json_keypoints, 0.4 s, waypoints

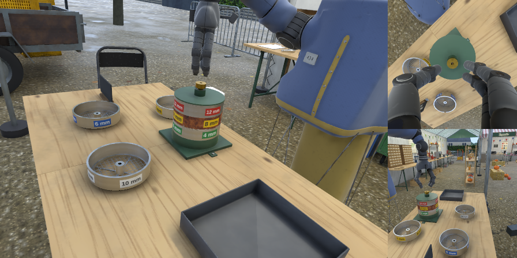R 656 -39 263, -1 0 -100, 58 81 -1, 49, tips 0 -36 176, 15 35 178, -15 35 178. Camera 1049 622 445, -45 -76 -46, -88 46 9
{"arm": {"points": [657.8, -39.0, 382.8, 636.2, -66.4, 263.0, 676.0, -10.7, 262.6], "thumb": [0.0, -36.1, 176.5], "index": [15.2, 34.9, 177.9], "middle": [-15.2, 34.9, 177.9]}}

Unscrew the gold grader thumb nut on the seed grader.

{"arm": {"points": [657.4, -38.2, 340.7, 644.7, -53.2, 220.8, 667.0, -22.2, 220.6], "thumb": [0.0, -20.6, 174.0], "index": [15.2, 21.8, 176.0], "middle": [-15.2, 21.7, 176.0]}}
